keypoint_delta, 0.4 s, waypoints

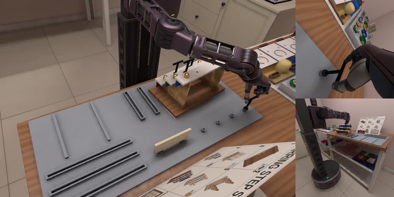R 446 514 532, 17 95 -26, 87 -2 49, 33, tips 13 8 105, 13 70 106, 5 37 62, -9 34 55, -18 33 49. Base. Camera 1399, 5 72 69, 100 -8 0

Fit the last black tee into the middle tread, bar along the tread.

R500491500514501508485501491t501517498i502483498m500500495r500500496l501500496 B500500500
